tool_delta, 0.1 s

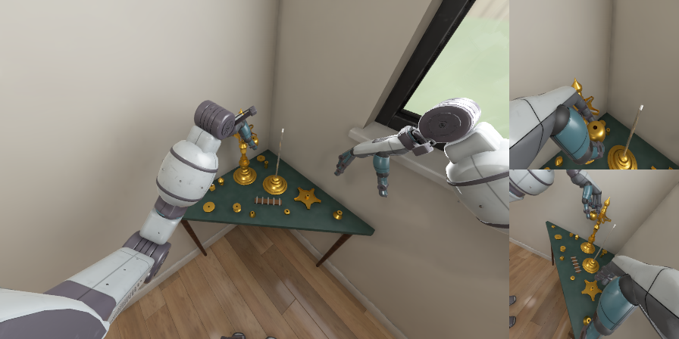R 339 452 360, 4 97 -24, -59 22 77, 119, tips 21 -14 152, 30 130 154, 6 130 154. L -11 454 561, 46 88 11, 23 0 -97, 23, tips 21 -28 153, 23 -88 154, 9 -56 79. Base. Head 6 48. Camera 804, 0 74 67, 100 0 0

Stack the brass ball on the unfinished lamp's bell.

R500500500500500500500t500500500i500500500m500500500 L556495492495500509485t503475494i503523494m500501501 B500500500 E500500
